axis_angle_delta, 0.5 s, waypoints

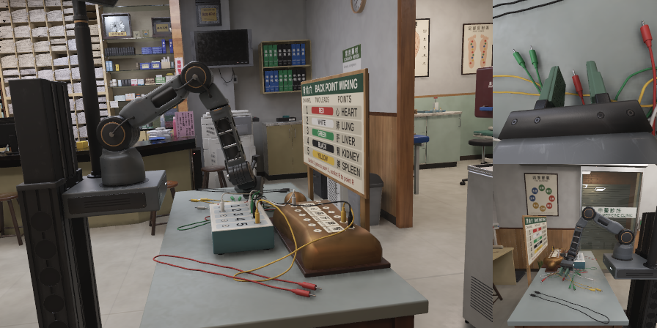R 509 92 50, 34 76 -55, 91 -40 0, 34. Base. Camera 323 -1284 390, 11 98 -16, 99 -12 -6

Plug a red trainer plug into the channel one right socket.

position: -0.2 -0.8 -1.7; rotation: -0.32 0.12 0.94 10.6; gripper: 2.3
base: 0.0 0.0 0.0
